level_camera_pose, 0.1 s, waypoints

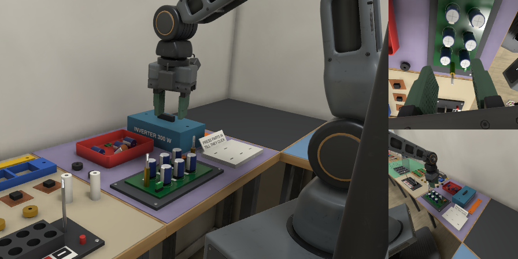R -38 211 758, 0 100 1, 96 1 -28, 44. Base. Camera 378, 2 32 95, 100 -7 0
R491553439500600501596501472044 B500500500

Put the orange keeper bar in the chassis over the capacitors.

R493552455500600501600501492051
